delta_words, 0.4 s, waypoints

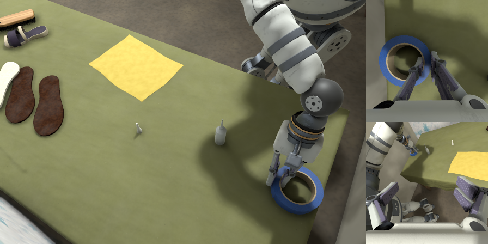R 35 320 848, 11 57 -82, -90 41 16, 120. L 189 593 224, -16 94 -29, -88 0 48, 16. Camera 618, -6 83 55, 100 7 0

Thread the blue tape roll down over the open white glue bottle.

R up 1 L left 4 up 33 away 4 cw 1 close 15
